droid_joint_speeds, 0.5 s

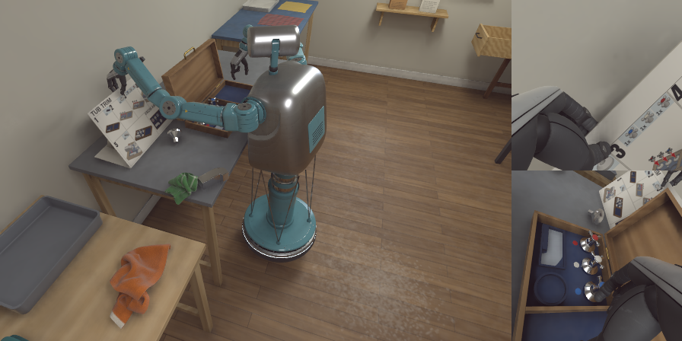R joints 87 65 -52 124 100 -85 -2, 419 -227 1013, -7 -12 -99, 48 86 -14, 40, tips 15 9 125, 15 84 125, 7 44 74. L joints 96 20 -27 51 27 -93 15, 717 317 1081, -1 0 -100, -98 -18 1, 0, tips 17 -44 121, 20 -56 125, 4 -56 124. Torso joints 226. Base. Camera -455 1108 1824, 36 -62 -69, -86 -51 1

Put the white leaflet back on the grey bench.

[0.00, 0.00, 0.00, 0.00, 0.00, 0.00, 0.00, 0.59, 0.000, 0.000, 0.000, 0.000, 0.000, 0.000, 0.000, 0.000, 0.000, 0.17, -0.13, -0.03, -0.53, -0.04, 0.30, -0.14, 1.00, 0.000, 0.000, 0.000, 0.000, 0.000, 0.000, 0.000, 0.000, 0.000, 0.000, 0.000, 0.000, 0.000]
